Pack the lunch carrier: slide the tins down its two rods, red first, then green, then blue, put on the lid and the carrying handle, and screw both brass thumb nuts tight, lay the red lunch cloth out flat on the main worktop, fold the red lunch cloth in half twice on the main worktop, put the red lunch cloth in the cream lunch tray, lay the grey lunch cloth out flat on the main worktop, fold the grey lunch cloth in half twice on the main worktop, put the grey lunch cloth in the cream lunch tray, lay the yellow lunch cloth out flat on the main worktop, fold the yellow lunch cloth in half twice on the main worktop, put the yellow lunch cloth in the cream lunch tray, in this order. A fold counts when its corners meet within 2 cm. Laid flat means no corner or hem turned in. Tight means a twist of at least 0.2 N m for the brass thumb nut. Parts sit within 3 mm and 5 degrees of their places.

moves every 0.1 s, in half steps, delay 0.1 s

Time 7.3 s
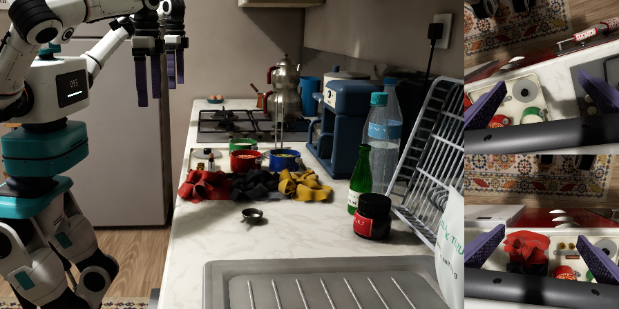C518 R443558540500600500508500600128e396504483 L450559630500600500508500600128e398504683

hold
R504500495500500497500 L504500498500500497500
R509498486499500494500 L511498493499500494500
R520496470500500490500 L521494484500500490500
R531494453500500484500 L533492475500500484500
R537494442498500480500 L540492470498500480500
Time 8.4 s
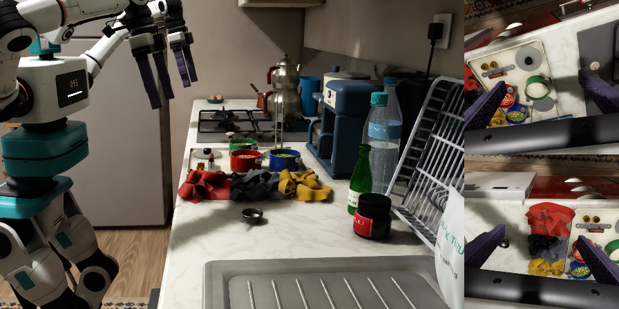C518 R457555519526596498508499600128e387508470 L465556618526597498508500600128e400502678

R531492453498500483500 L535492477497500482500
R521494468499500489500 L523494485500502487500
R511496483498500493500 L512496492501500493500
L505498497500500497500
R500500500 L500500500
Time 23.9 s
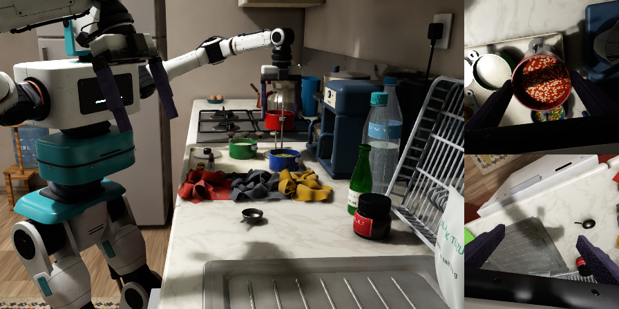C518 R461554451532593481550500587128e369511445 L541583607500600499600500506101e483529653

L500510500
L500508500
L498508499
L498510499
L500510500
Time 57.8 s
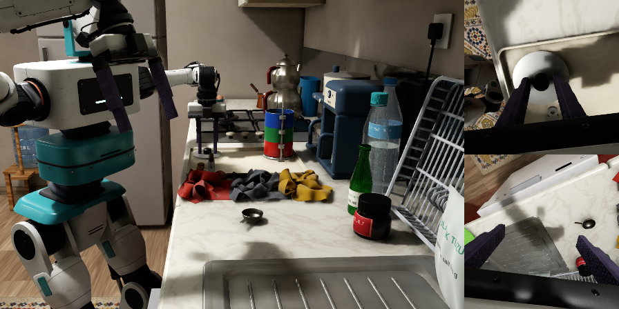C518 R461554451532593481550500587128e369512445 L478614606500600500600500506031e463554679

hold
L500500500
hold
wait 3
L500492500
L503480500
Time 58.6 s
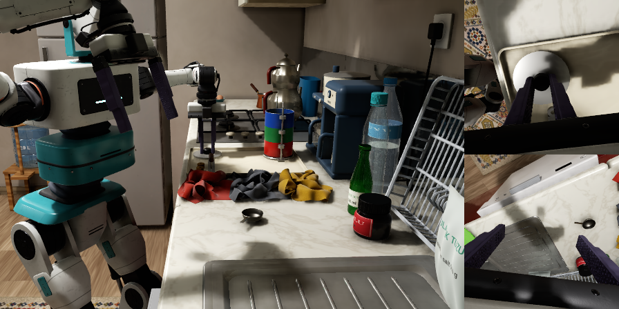C518 R461554451532593481550500587128e369512445 L478614606500600500600500506027e463554679

L506462499
L506448499
L514442499
L524444499
L531446500
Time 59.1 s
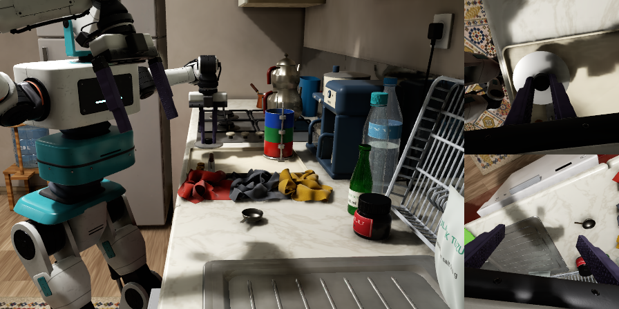C518 R461554451532593481550500587128e369512445 L480604606500600500600500506027e465552678

L534446499
L535448498e514470486
L535448498e513468487
L535446498e513466484
L532448498e514470483
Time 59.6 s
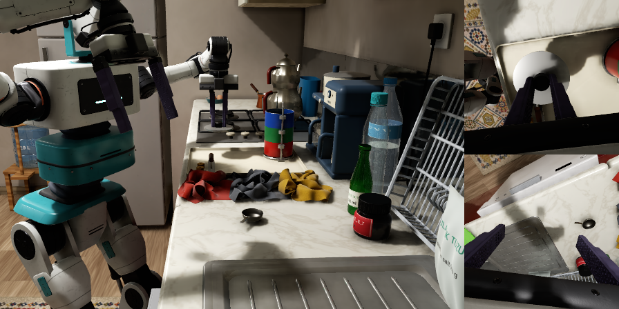C518 R461554451532593481550500587128e369511445 L489589605500600500600500506027e469545674

L535450498
L540454499
L548466501
L558478501
L561484501
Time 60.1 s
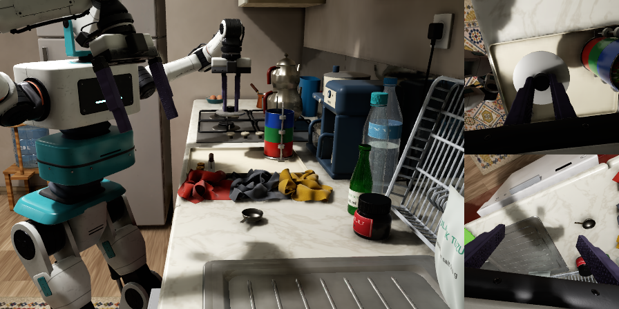C518 R461554451532593481550500587128e369512445 L500576605499600500600501506027e473537669

L561486501
L561484501
L561484501
L563490502
L564496503e513482474
